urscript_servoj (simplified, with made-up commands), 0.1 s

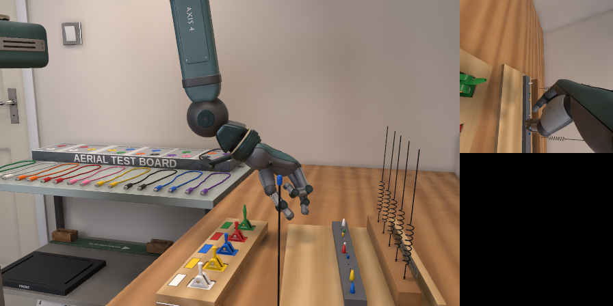R joints 70 72 101 -44 -44, 251 -547 80, -27 -48 -83, 81 -58 7, 9, tips 15 30 124, 15 64 125, 7 44 74. Torso joints 866. Base. Camera -522 -756 342, 90 40 -19, 40 -92 -1
servoj([1.2133, 1.2497, 1.7596, -0.7688, -0.7734])
rq_move(230)
set_thumb([0.015, 0.030, 0.124])
set_index([0.015, 0.064, 0.125])
set_middle([0.007, 0.044, 0.074])
set_torso([0.866])
set_base([0.000, 0.000, 0.0000])

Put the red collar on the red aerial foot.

servoj([1.2593, 1.3029, 1.5999, -0.6662, -0.7696])
set_thumb([0.015, 0.029, 0.124])
set_index([0.015, 0.065, 0.126])
set_base([0.000, 0.000, -0.0001])
